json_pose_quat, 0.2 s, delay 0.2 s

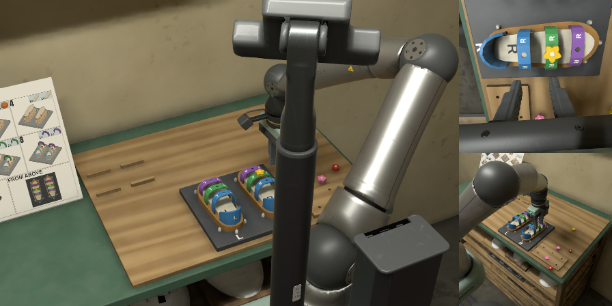R 448 -121 114, -2 0 -100, 100 5 -2, 34. Base. Camera -688 532 1141, 72 -33 -61, -42 -91 -1
{"arm": {"position": [0.448, -0.121, 0.114], "rotation": [0.006, -0.689, -0.725, 0.005], "gripper": 0.034}, "base": [0.000, 0.000, 0.000]}

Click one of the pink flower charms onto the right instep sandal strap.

{"arm": {"position": [0.394, -0.200, 0.103], "rotation": [0.002, -0.861, -0.508, 0.003], "gripper": 0.038}}
